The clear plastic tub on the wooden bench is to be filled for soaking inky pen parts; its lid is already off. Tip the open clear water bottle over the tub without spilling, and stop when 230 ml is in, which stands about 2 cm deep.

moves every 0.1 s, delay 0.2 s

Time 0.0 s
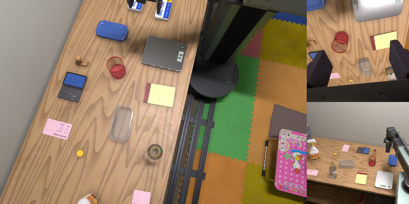C574 R494646386500600500597500475094e519597389

hold
R499500499
R498500498501499502500
R495500495505495505500
R490499490508492509500
R484496483512487514500
R479491476516482519500
R478485468518479522500
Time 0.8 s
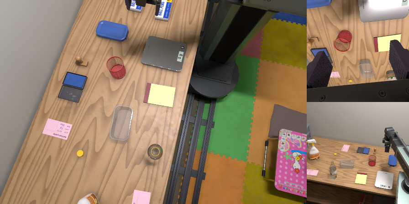C574 R492646383492599507598509482094e520597385

R478480462518476524500
R481475456518474524500
R485471450517473524500
R490469446516474523500
R495468445515474522500
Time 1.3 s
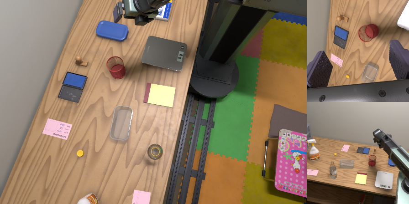C574 R480637365448582524584545530094e529597363

R501469445514475520500
R506470445514476519500
R510471444513476519500
R514472444512477518500
R519473445511478517500
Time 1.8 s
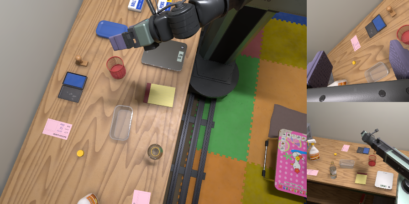C574 R479621335413549509538554575094e541597345

R523475446511478516500
R527477447511478516500
R530479448511479516500
R533481449510479515500
R536483450510479515500
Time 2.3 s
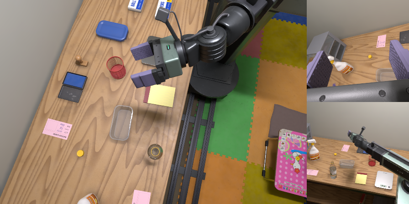C574 R490608305405521478487539591094e554597333

R539485454510480515500
R540487458509481514500
R536490465508483512500
R528493473506487509500
R519496482504491506500
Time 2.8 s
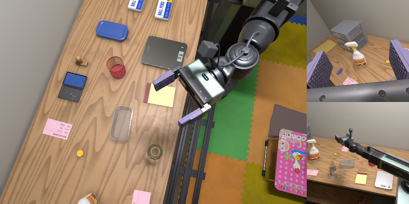C574 R511599279416504446447512584094e566597325

R511498491502495503500
R505499496
R501499499500499501500
hold
hold
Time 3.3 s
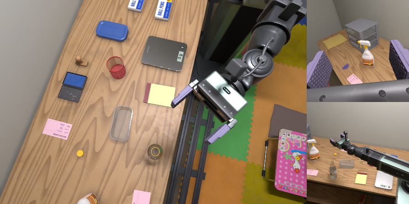C574 R520597270424500435435500576094e571597323

hold
R500501500
R500504500e500503500
R500507500e500507500
R500510500e500510500
R500513500e500513500
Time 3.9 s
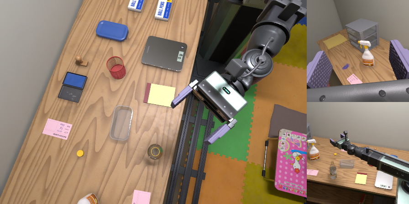C574 R520598270424500435435500576094e570598323

R500517500e500516500
R500520500e500519500
R500522500e500521500
R500525500e500521500
R500527500e500522500
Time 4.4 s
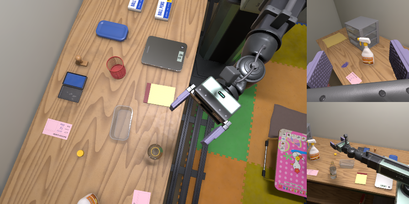C574 R520606270424500435435500576094e570606323

R500527500e500521500
R500526500e500522500
R500526500e500521500
R500526500e500521500
R500525500e500521500
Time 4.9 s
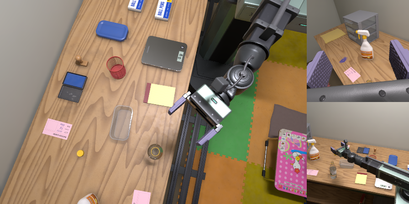C574 R520619270424501435435500576094e570618323

R500524500e500521500
R500525500e500522500
R500525500e500522500
R500525500e500521500
R500525500e500521500
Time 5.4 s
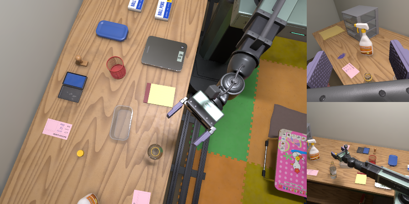C574 R520632270424502435435500576094e570631323

R500526500e500522500
R500526500e500521500
R500524500e500521500
R500524500e500521500
R500525500e500521500
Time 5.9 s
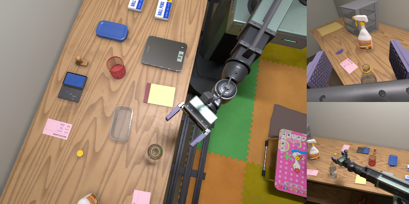C574 R520644270424502435435500576094e570643323

R500526500e500521499
R500526500e500521499
R500525500e500522499
R500525500e500521499
R500525500e500521499
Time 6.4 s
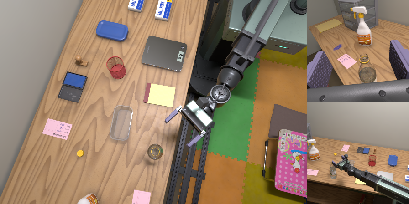C574 R520657270424502435435500576094e570656323

R500525500e500521499
R500524500e500521500
R500525500e500522499
R500525500e500521499
R500525500e500521499
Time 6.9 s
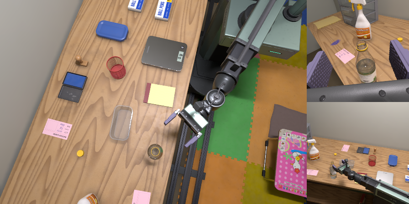C574 R520669270424502435435500576094e570668323

R500525500e500521499
R500524500e500521499
R500525500e500522499
R500525500e500521499
R500524500e500521499
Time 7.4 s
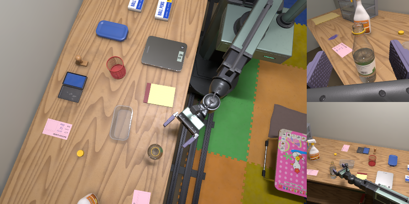C574 R520682270424501435435500576094e570681323

R500522500e500522500
R500519500e500521500
R500516500e500518499
R500512500e500512499
R500507500e500507499
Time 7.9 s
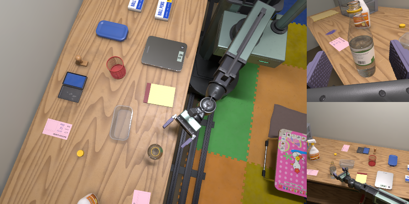C574 R520693270424500435435500576094e570693323

R500504500e500503499
hold
hold
hold
R500504500e500504499
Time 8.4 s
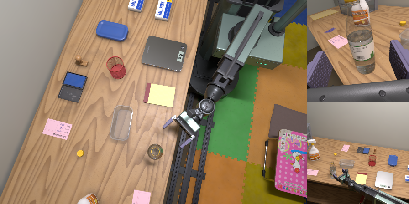C574 R520697270424500435435500576094e570697323

R500512500e500511499
R500519500e500518499
R500521500e500521499
R500518500e500518499
R500511500e500510499
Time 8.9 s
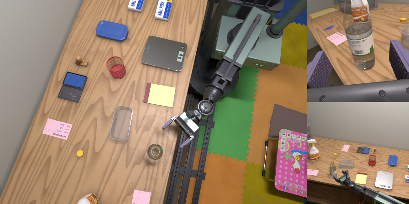C574 R520703270424500435435500576094e570702323

Re500503499
hold
hold
hold
R498500498
R494500495
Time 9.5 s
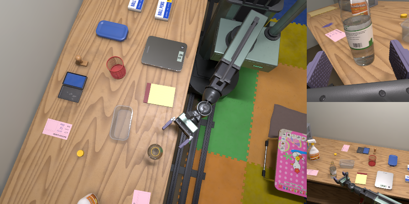C574 R520707270424500435435500576094e570707323

R487500490
R481500484
R477500480
R475500480
R474500480
